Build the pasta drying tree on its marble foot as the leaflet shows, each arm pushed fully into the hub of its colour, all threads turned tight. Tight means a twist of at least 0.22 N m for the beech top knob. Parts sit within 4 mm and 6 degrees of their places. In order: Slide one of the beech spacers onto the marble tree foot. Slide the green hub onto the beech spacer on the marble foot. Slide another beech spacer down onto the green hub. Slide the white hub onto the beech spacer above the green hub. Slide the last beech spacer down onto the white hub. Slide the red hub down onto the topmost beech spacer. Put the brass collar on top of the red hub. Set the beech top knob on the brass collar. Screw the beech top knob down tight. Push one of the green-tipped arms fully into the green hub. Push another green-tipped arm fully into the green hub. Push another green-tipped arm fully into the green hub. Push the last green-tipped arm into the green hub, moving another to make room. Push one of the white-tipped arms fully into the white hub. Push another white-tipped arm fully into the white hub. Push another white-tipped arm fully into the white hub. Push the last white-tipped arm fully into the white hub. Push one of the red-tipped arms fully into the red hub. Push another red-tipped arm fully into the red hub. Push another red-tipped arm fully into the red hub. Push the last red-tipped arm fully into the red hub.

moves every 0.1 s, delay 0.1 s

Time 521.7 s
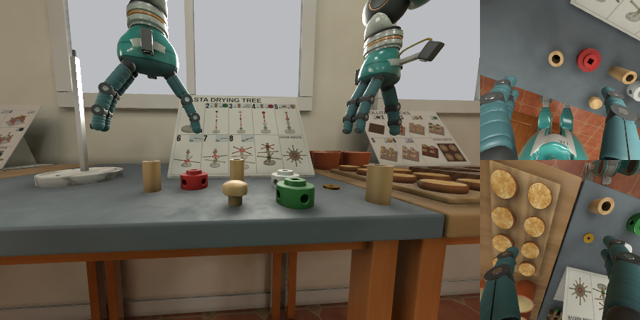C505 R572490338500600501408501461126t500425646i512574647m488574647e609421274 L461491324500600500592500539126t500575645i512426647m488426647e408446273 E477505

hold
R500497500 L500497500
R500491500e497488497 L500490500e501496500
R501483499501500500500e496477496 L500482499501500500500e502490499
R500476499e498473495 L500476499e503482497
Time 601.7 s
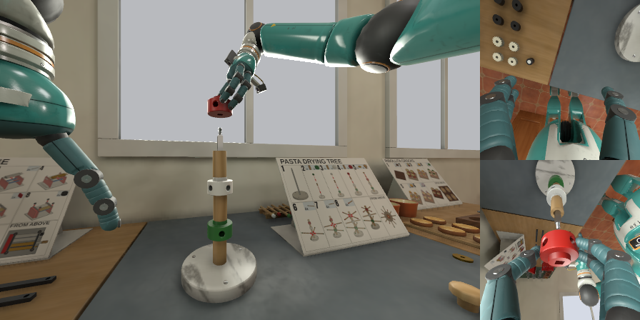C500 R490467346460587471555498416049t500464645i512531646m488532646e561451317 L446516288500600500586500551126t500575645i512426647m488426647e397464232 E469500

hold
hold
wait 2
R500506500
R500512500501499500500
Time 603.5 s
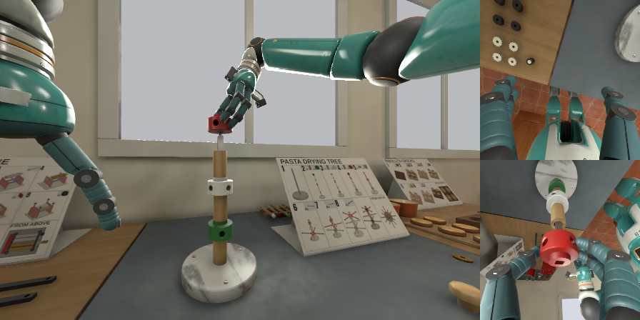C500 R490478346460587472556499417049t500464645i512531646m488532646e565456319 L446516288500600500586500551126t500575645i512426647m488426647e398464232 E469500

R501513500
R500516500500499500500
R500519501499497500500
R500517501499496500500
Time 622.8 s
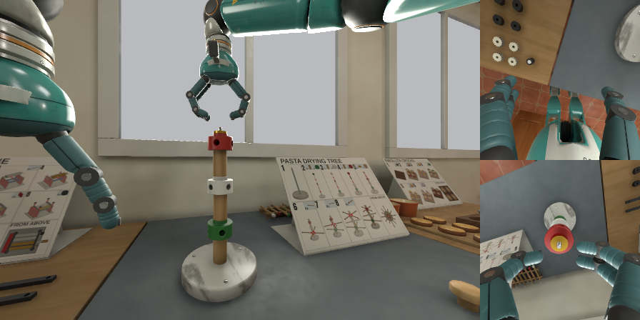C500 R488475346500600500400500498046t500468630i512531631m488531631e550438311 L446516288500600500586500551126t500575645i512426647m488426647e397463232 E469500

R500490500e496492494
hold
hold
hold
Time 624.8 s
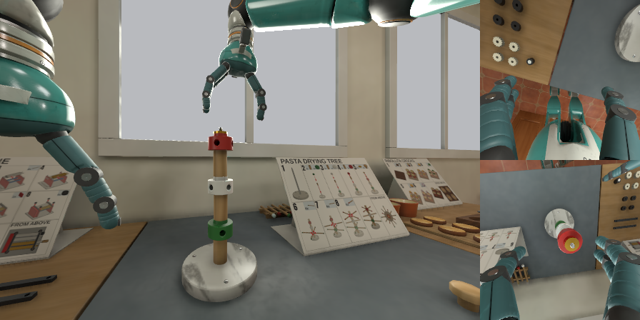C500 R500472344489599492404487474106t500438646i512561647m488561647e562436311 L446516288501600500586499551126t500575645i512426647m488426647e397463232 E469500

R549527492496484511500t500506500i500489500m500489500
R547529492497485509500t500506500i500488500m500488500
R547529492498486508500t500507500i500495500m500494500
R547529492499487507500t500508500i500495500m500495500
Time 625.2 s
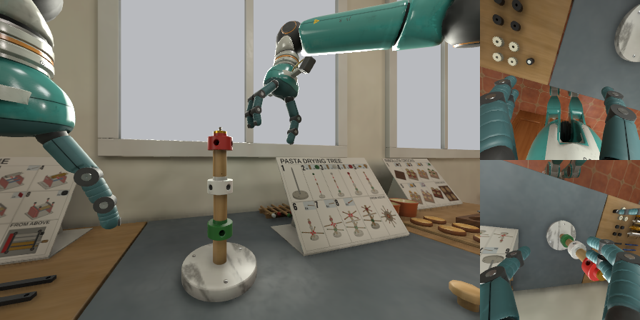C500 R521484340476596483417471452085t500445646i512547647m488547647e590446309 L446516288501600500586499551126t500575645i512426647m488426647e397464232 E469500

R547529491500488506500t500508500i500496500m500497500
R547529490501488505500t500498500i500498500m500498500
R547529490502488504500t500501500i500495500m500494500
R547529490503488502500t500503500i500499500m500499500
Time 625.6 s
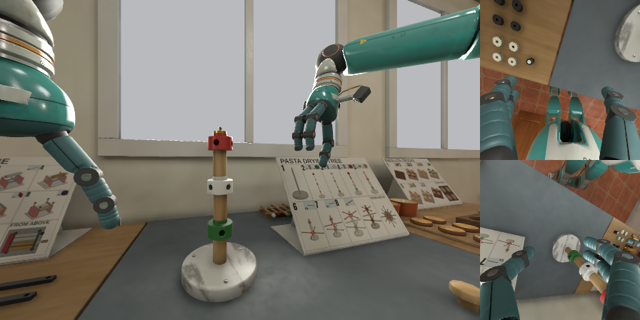C500 R542497336471593479431465437077t500450646i512544647m488544646e610453300 L446516288501600500586500551126t500575645i512426647m488426647e397464232 E469500

R547528490504489501500t500506500
R546528489505489500500t500502500i500499500m500499500
R546528489506488498500t500504500i500496500m500497500
R547528489507488496500t500501500i500501500m500501500
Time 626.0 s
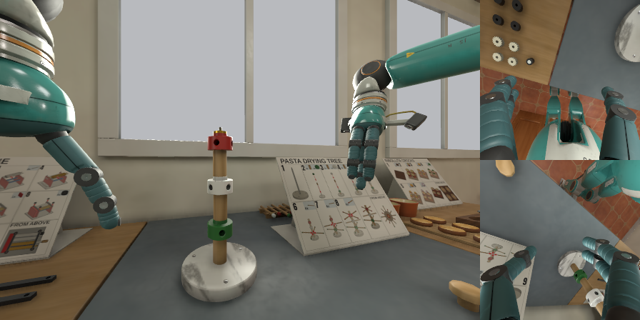C500 R562510331474595481443469424071t500454646i512542647m488542646e623455286 L446516288501600500586500551126t500575645i512426647m488426647e397464232 E469500

R546528488507488495500t500501500e519504469
R545529487508488494500m500502500
R544529487509487493500i500501500
R544531487509487491500
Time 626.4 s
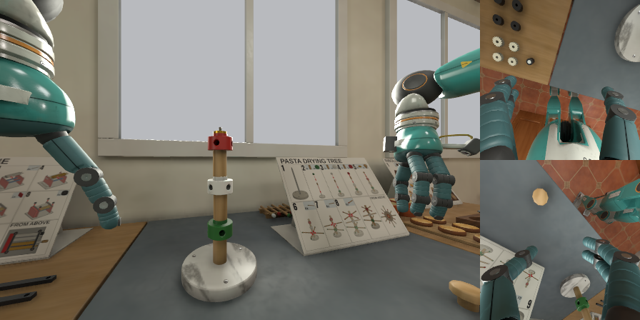C500 R583523326485598488457483411070t500456646i512543647m488543646e632457273 L446516288501600500586500551126t500575645i512426647m488426647e397464232 E469500

R540531488509487490500
R529527491507489492500
R515521495505492495500
R507513498502495497500
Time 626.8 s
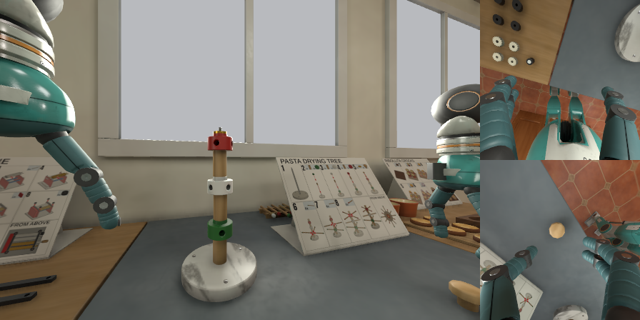C500 R598536321498600498473498404070t500456646i512543647m488543646e635456261 L446516288501600500586500551126t500575645i512426647m488426647e397464232 E469500

R503506499501498498500
R501502500
R500500500500500500500
R500500500
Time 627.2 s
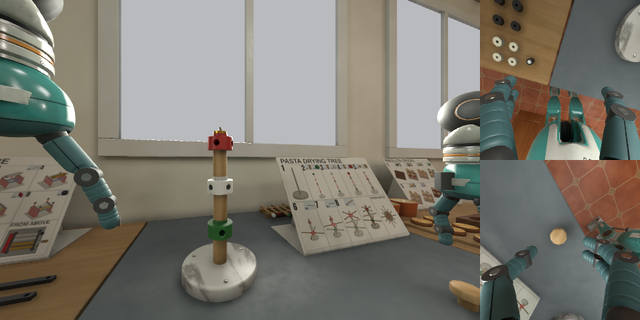C500 R600538321500600500476500403070t500456646i512543647m488543646e636456261 L446516288500600500586500551126t500575645i512426647m488426647e397464232 E469500

hold
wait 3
R500512501500501500500t500508500i500492500m500492500
R500525502t500512500i500488500m500488500
R500529503500502500500t500512500i500488500m500488500e497504513
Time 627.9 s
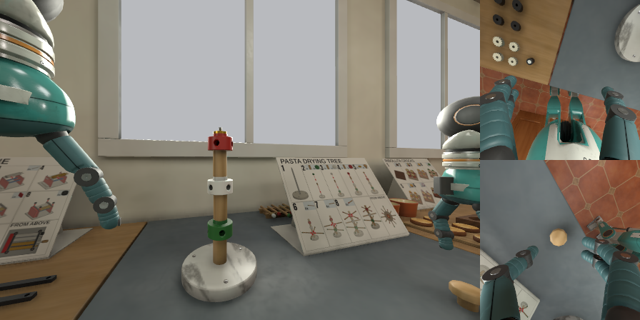C500 R600542321500600500475500403063t500460646i512539647m488539647e635456262 L446516288500600500586500551126t500575645i512426647m488426647e397464232 E469500

R500526502t500512500i500488500m500488500
R499522501t500513500i500488500m500488500
R500518500t500503499i500498500m500498500
R500513500t500511497i500492498m500492498
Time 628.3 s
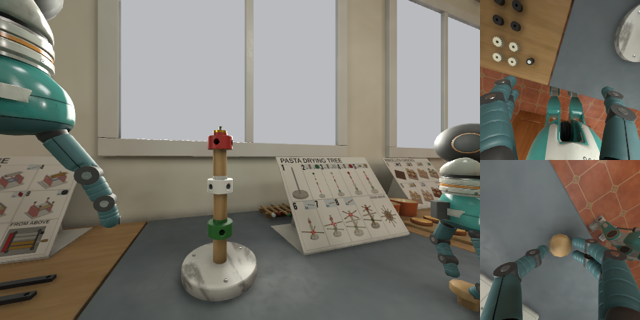C500 R600553322500600500474500404033t500475646i512525647m488525647e634456267 L446515288500600500586500551126t500575645i512426647m488426647e397463232 E469500

R500509500t500502500i500498500m500499500
Rt500511497i500492498m500492498
R501503499500501500500t500518494i500485496m500486496
Rt500524490i500481494m500481494
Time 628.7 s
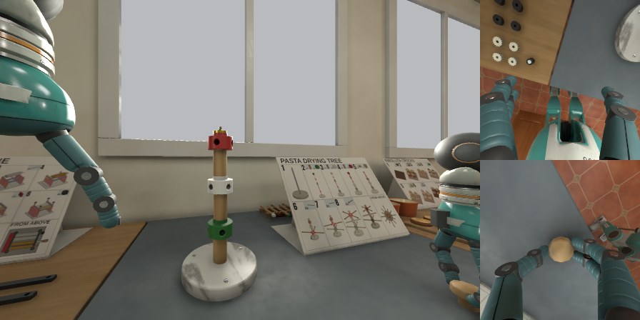C500 R600555322500600500474500404031t500476645i512524646m488524646e633457270 L446515288501600500586500551126t500575645i512426647m488426647e397463232 E469500

hold
hold
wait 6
R500494500
R500486500
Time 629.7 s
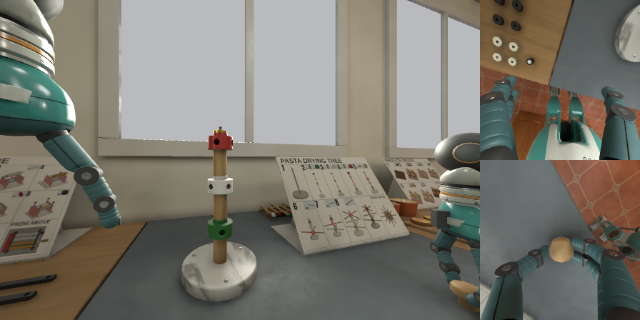C500 R600555322500600500473500404029t500477645i512523646m488523646e633457270 L446515288501600500586500551126t500575645i512426647m488426647e397463232 E469500

R500476500
R499470500500497501500
R493467503500481505500e505503486
R486467507500465510500e504506492
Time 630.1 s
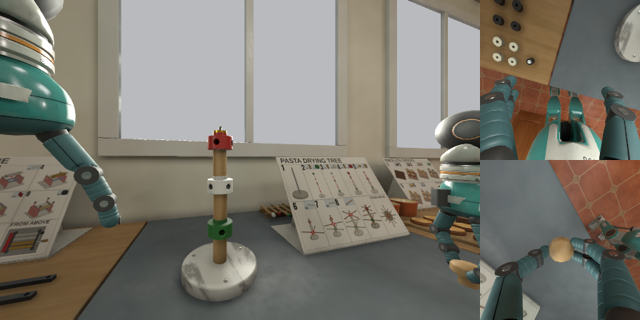C500 R599544322499600500478500402029t500477645i512523646m488523646e634456265 L446515288500600500586500551126t500575645i512426647m488426647e397463232 E469500

R478468511502458514500e502505499
R471470512504457517500e500505505
R466472513506457518500e498505511
R463472514509457518500e496504515
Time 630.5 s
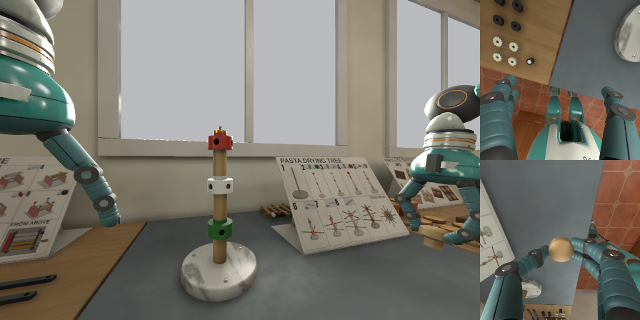C500 R588530327477597497540507408029t500477645i512523646m488523646e635458264 L446515288500600500586500551126t500575645i512426647m488426647e397463232 E469500

R460471513512458516500e495502517
R457470513515458515500e493500520
R455469513517459513500e490498523
R455469512518460511500
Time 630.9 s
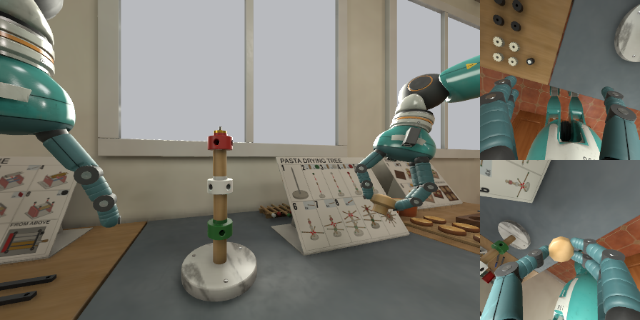C500 R569517333458590495581535454029t500477645i512523646m488523646e633459271 L446515288500600500586500551126t500575645i512426647m488426647e397463232 E469500

R453469512519461510500
R453468511520462508500
R454468510521462505500
R453468509521463503500
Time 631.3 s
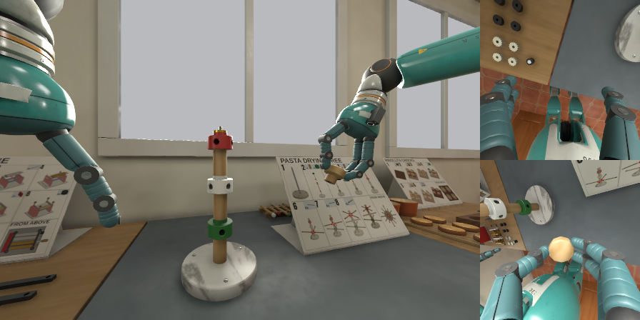C500 R548502338451587493585550519029t500477645i512523646m488523646e626456283 L446515288500600500586500551126t500575645i512426647m488426647e397463232 E469500

R452468509521463501500
R453468508521463499500e463483529
R453468507520462496500e457479528
R452467507520460494500e450478527
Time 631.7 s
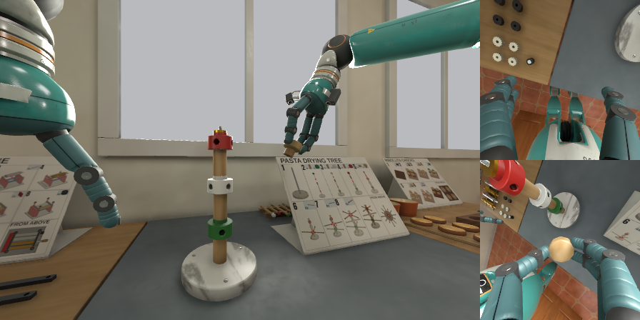C500 R527488342455589493557534575029t500477645i512523646m488523646e612450297 L446515288500600500586500551126t500575645i512426647m488426647e397463232 E469500

R451468506519459492500e442478525
R451469505517459489500
R454470504515459488500
R456476504513457486500
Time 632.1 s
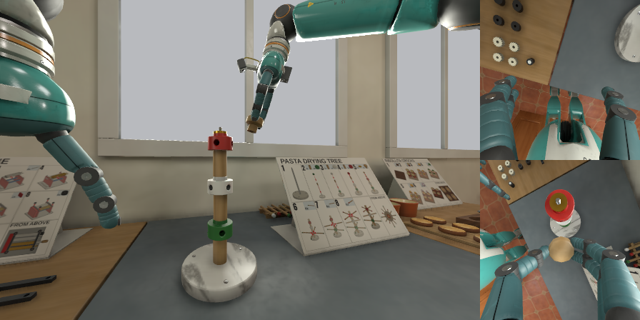C500 R506474344473596495502505600029t500477645i512523646m488523646e587440308 L446516288500600500586500551126t500575645i512426647m488426647e397463232 E469500

R460481503510457485500
R465488501508459485500e433491496
R477497500505467490500e456495495
R489504500502477494500
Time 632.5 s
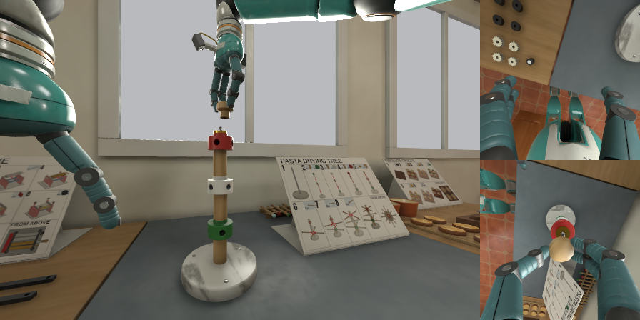C500 R490467345496600499443499582029t500477645i512523646m488523646e555435310 L446516288501600500586500551126t500575645i512426647m488426647e397463232 E469500

R497504500501487498500
R499504501501494499500
hold
hold
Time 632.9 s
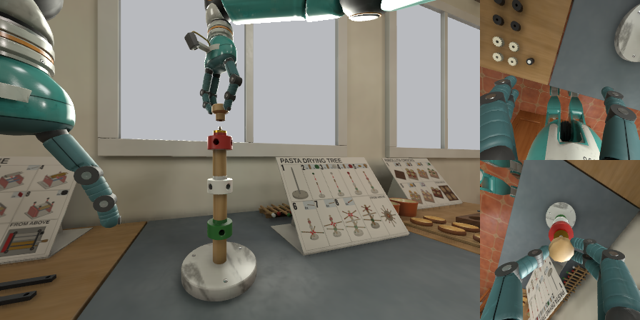C500 R489468345500600500429500570029t500477645i512523646m488523646e549435309 L446515288500600500586500551126t500575645i512426647m488426647e397463232 E469500

hold
hold
hold
hold
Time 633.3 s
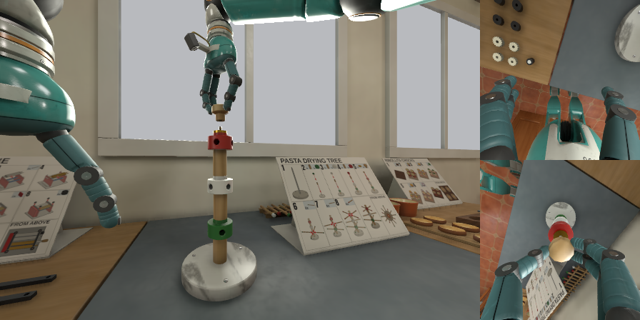C500 R489469345500600500429500571029t500477645i512523646m488523646e549435309 L446515288500600500586500551126t500575645i512426647m488426647e397463232 E469500

hold
R500504499
R500507498
R500507499
R500506500
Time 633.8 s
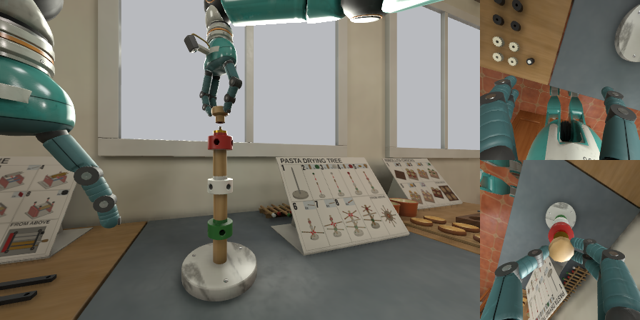C500 R489470345500600500429500571029t500477645i512523646m488523646e550436310 L446515288501600500586500551126t500575645i512426647m488426647e397463232 E469500

R500507500
R500506500
R500505500
R500503499
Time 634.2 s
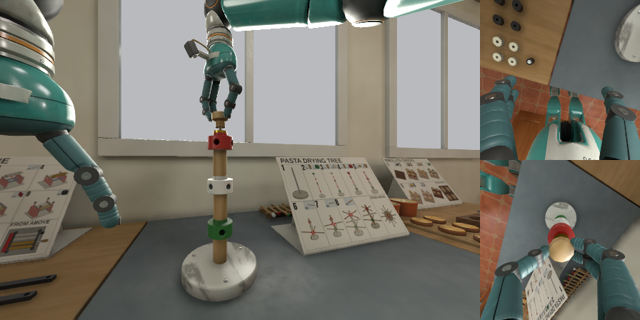C500 R489473345500600500429500571029t500477645i512523646m488523646e551437310 L446515288501600500586500551126t500575645i512426647m488426647e397463232 E469500

hold
R500501499
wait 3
R500502499
R500503499
hold
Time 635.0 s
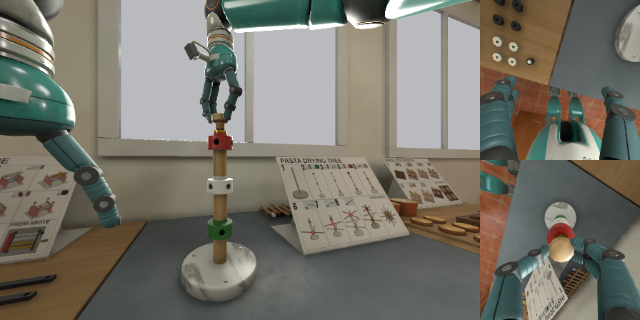C500 R489474345500600500429499571029t500477645i512524646m488524646e551437311 L446515288500600500586500551126t500575645i512426647m488426647e397463232 E469500

hold
R500503499499523500500t500528488i500478492m500479493
R500503499499547500500t500529487i500477492m500478493
R500503499500556499500m500477492e500494496
R500503500500557499500t500528487
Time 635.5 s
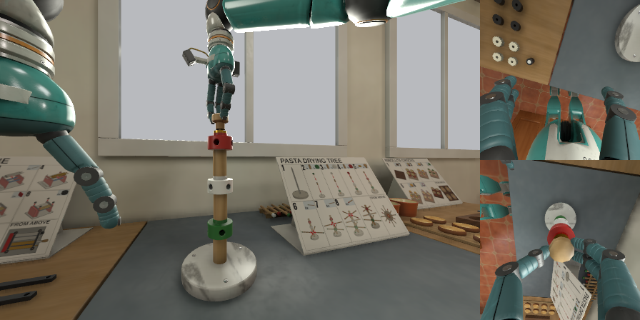C500 R489474345499600500467500594029t500478645i512524646m488524646e552436310 L446516288501600500586500551126t500575645i512426647m488426647e397463232 E469500

R501503500500557499500m500478492
R501503500500557500500e500493496
R501503500500557500500
R502503500499557499500
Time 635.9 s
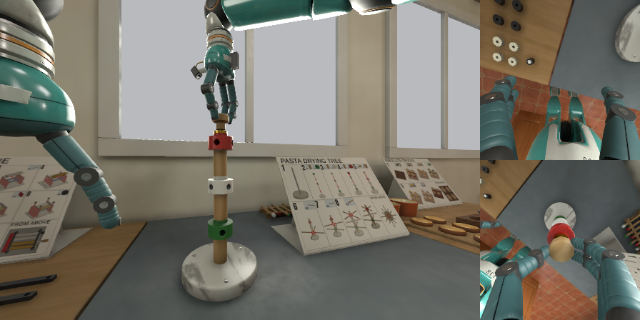C500 R488474345499600501549500587029t500478645i512524646m488523646e551433308 L446516288501600500586500551126t500575645i512426647m488426647e397463232 E469500

R502503500499558499500
R503503499500557499500e500492495
R503503499500557500500
R503503499500557500500
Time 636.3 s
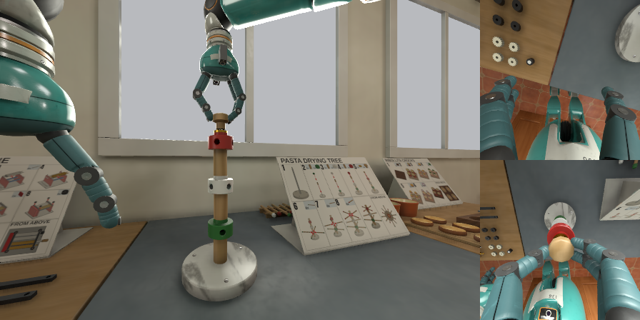C500 R488474345500600501598500519029t500477645i512523646m488523646e551430306 L446515288501600500586500551126t500575645i512426647m488426647e397463232 E469500

R503503498500557499500
R503503498499557499500e497492493
R503503498499557500500
R503503498500557499500
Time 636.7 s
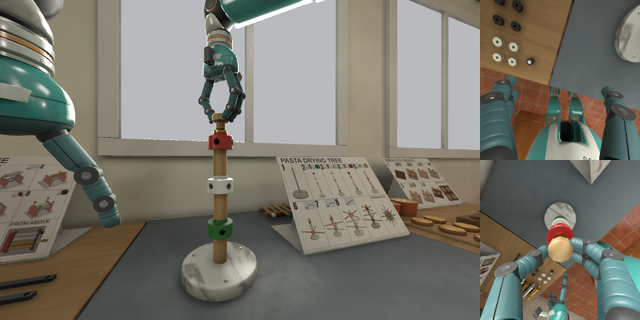C500 R488474345499600500579501438029t500476645i512522646m488522646e550427304 L446515288500600500586500551126t500575645i512426647m488426647e397463232 E469500

R502503497500557499500
R502503497499557499500i500479492m500480493
R502503497499557500500e496491492
R502503497500557499500
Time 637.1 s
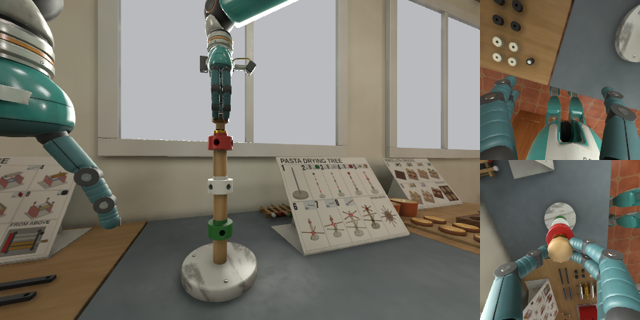C500 R488474345500600500505500400029t500476645i512522646m488522646e548425301 L446516288501600500586500551126t500575645i512426647m488426647e397463232 E469500

R502503497500557499500e498497498
R502503497500557499500
R501503497499557500500e501500500
R501503497499557500500e503502502
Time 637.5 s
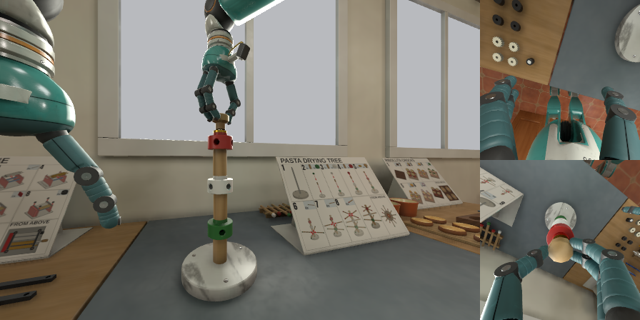C500 R489474345500600501427500431029t500476645i512522646m488522646e547422299 L446515288501600500586500551126t500575645i512426647m488426647e397463232 E469500

R501503498500556499500
R501503498500557499500
R501503498500557500500
R501503498500553500500
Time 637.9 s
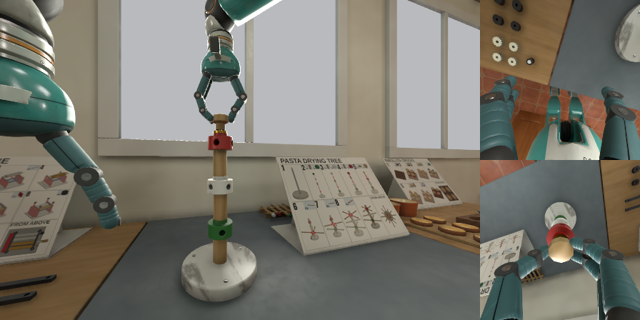C500 R489474345499600500400499510029t500477645i512522646m488523646e546422298 L446516288501600500586500551126t500575645i512426647m488426647e397463232 E469500

R501500498499533499500
R501498499499512499500
R500497499
hold
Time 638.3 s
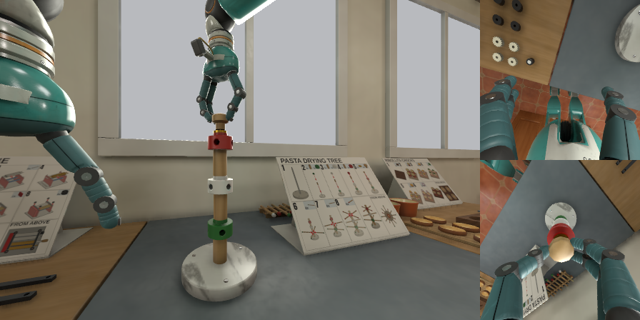C500 R489474345500600500412500548029t500477645i512523646m488523646e545420296 L446516288501600500586500551126t500575645i512426647m488426647e397463232 E469500

hold
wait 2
R500499499t500515495i500488497m500489497
R500501499t500501500i500499500m500499500
Rt500499500i500501500m500501500
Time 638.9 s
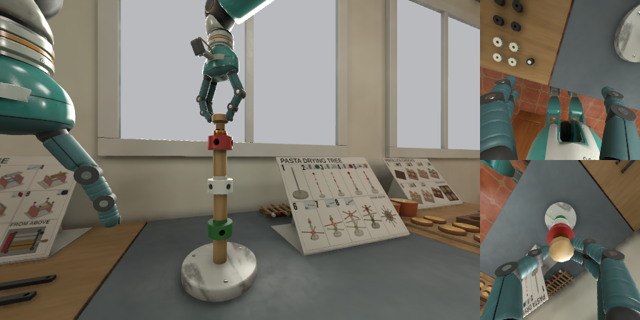C500 R489474345499600500412500548030t500477645i512523646m488524646e545420296 L446515288500600500586500551126t500575645i512426647m488426647e397463232 E469500

R500501499500496499500t500498500i500502500m500502500
R500502499500477499500t500497500i500503500m500503500
R500502500499457500500t500495500i500504500m500504500
R501501501499448500500t500495500m500504500
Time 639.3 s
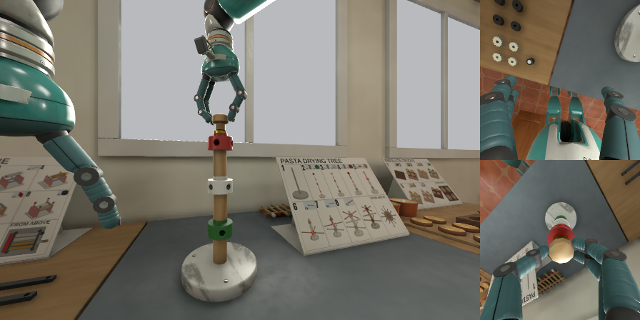C500 R489474345500600500403500526036t500473645i512527647m488527647e545420297 L446516288500600500586500551126t500575645i512426647m488426647e397463232 E469500

R501500500500447500500
R500500500500446500500m500501500
R500500500499446500500i500501500
R500500500499447500500
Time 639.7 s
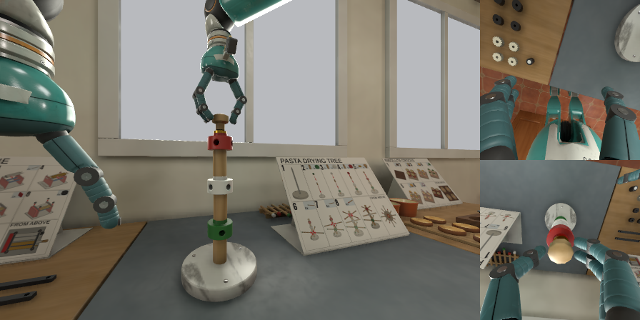C500 R489474345500600500415500447043t500469645i512529647m488530647e548424301 L446516288500600500586500551126t500575645i512426647m488426647e397463232 E469500

R500500500500447500500
R500500500500447500500e502505505
R500500500499446500500
R499500500499446500500
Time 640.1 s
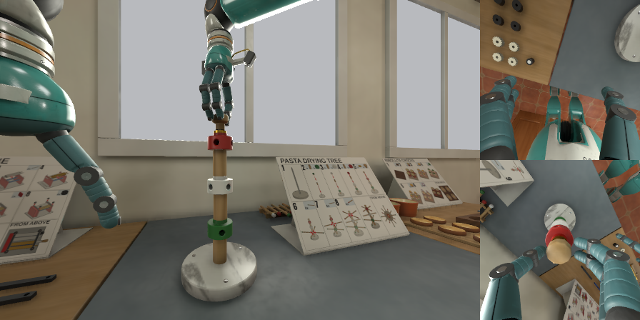C500 R489474345500600500480500402044t500469645i512530647m488530647e549427303 L446515288500600500586500551126t500575645i512426647m488426647e397463232 E469500

R500500500500446500500
R500500500500446501500
R500500500500447500500e502504503
R500500500500447500500
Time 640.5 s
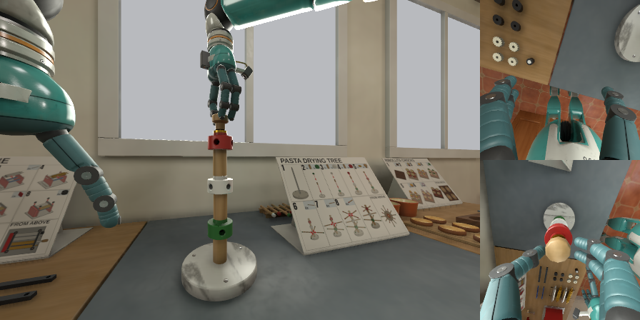C500 R489474345500600500558500419044t500469645i512530647m488530647e551430306 L446515288500600500586500551126t500575645i512426647m488426647e397463232 E469500

R499500500499446500500
R500501500499446500500
R500500500500447500500
R500500500500447500500e501503502
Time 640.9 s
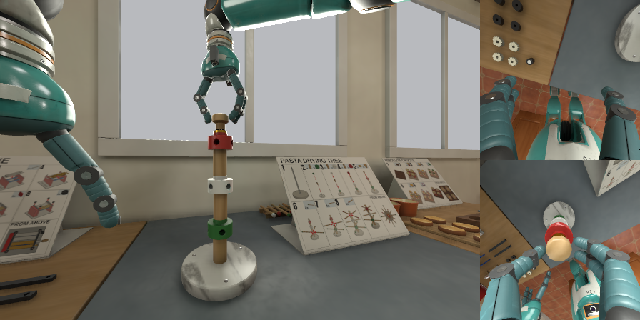C500 R489474345500600500599500487044t500469645i512530647m488530647e551433308 L446515288501600500586500551126t500575645i512426647m488426647e397463232 E469500

R500500500500446500500
R500500500500446500500
R500500500499446500500
R500500500499447500500
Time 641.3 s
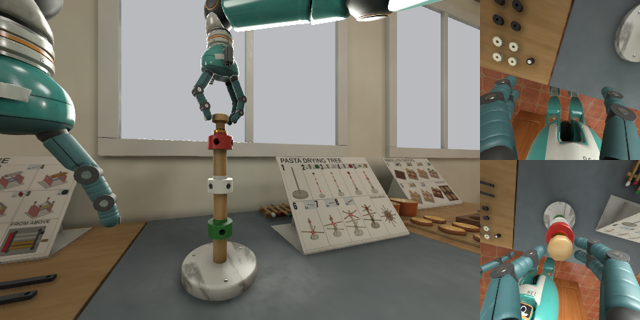C500 R489474345500600501577500564044t500469645i512530647m488530647e551435310 L446515288500600500586500551126t500575645i512426647m488426647e397463232 E469500

R500500500499447500500
R500500500500447500500e500503502
R500500500500446500500
R500500500500446500500
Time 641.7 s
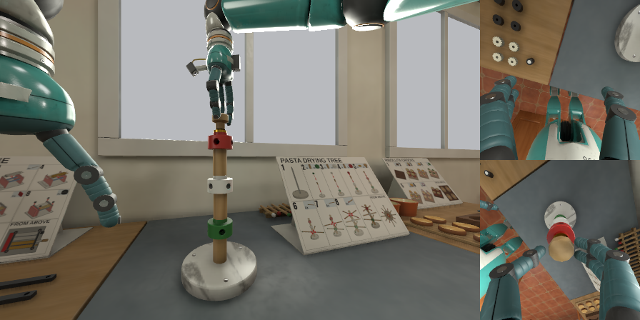C500 R489474345500600500506500600044t500469645i512530647m488530647e551437311 L446515288500600500586500551126t500575645i512426647m488426647e397463232 E469500

R500500500499447500500
R500500500499446500500
R500500500499450500500e500503501
R499500500500469500500
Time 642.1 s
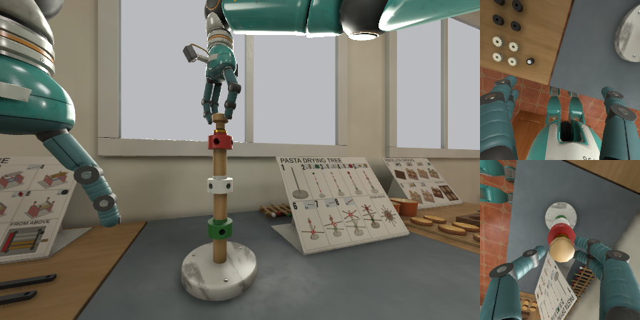C500 R489474345500600500432500573044t500469645i512530647m488530647e551440313 L446515288500600500586500551126t500575645i512426647m488426647e397463232 E469500

hold
hold
hold
Rt500508500i500495500m500491500
Rt500510500m500490500
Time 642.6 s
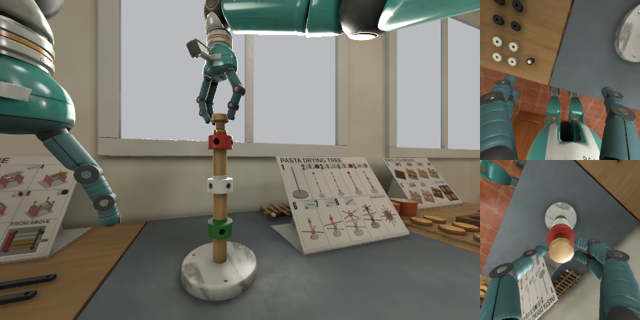C500 R489474345500600500420500560043t500469645i512530647m488530647e551440313 L446515288500600500586500551126t500575645i512426647m488426647e397463232 E469500

Rt500505500i500495500m500495500
Rt500499500i500495500m500500499
Rt500499500i500495500m500500499
Rt500513496i500492498m500489497
Rt500523492i500485495m500482495
Rt500524490i500483493m500480494
Rt500522491i500484494m500481494
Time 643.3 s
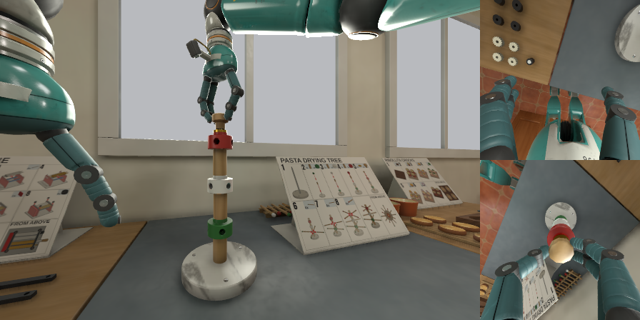C500 R489474345500600500420500560029t500477645i512523646m488524646e551440313 L446515288500600500586500551126t500575645i512426647m488426647e397463232 E469500

Rt500520492i500485495m500482495
R501500500500512500500m500483495
R501500500500535500500t500519493i500486495
R501500500500551500500
R501500500500556500500t500521492i500484495m500481494
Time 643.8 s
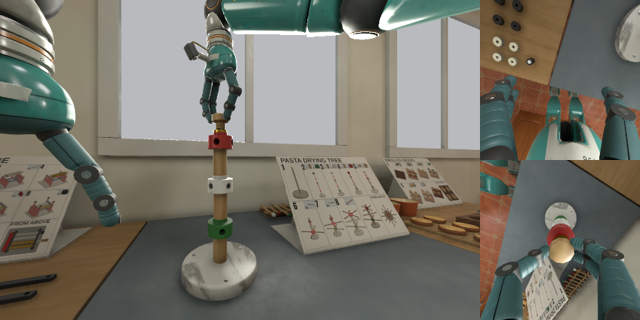C500 R489474345500600500437500578029t500477645i512523646m488524646e551440312 L446515288501600500586500551126t500575645i512426647m488426647e397463232 E469500

R501500500500557500500t500523491i500482494m500479494e501493496
R502500500500557500500t500525489i500480493m500478492
R502500499500557500500
R503500499500557499500i500481493
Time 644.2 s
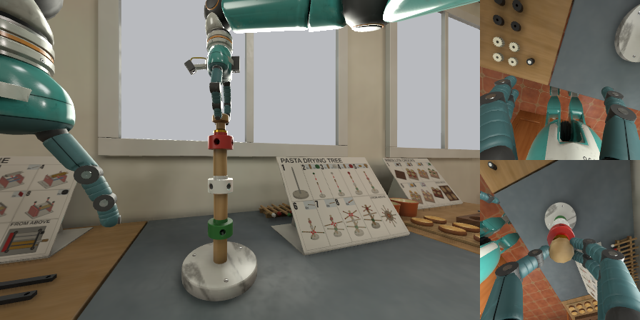C500 R488474345499600500517500599029t500477645i512523646m488524646e551437311 L446515288501600500586500551126t500575645i512426647m488426647e397463232 E469500

R503500499500557499500t500524490m500478493
R503500499500557500500e501492495
R503500498500557500500
R503500498500557499500
